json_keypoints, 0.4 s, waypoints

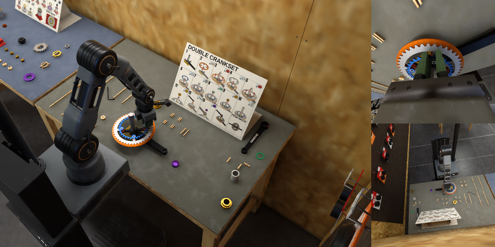R 398 -19 75, 0 0 -100, -42 -91 0, 14. Base. Camera -302 -723 1273, 51 36 -78, 58 -82 0
{"arm": {"points": [397.6, -18.9, 195.2, 405.3, -2.9, 75.3, 390.9, -34.3, 75.2]}, "base": [0.0, 0.0, 0.000]}

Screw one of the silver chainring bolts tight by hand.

{"arm": {"points": [398.4, -10.7, 195.0, 396.8, 6.4, 75.0, 402.0, -27.7, 75.1]}, "base": [-0.2, 0.0, 0.000]}
